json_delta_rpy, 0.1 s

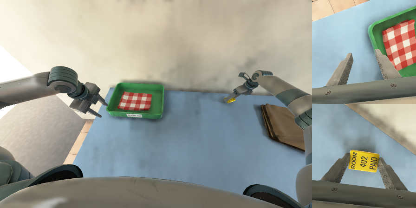R 728 -540 43, 19 9 -98, 44 -90 0, 74. L 431 336 201, 21 0 -98, 96 -20 21, 60. Base. Head 5 52. Camera 130 6 679, 61 5 -79, 9 -100 0

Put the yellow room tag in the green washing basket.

{"right": {"position": {"x": -1.5, "y": 1.8, "z": 5.8}, "rotation": {"roll": -0.1, "pitch": 0.5, "yaw": 0.5}, "grip": 0.54}}
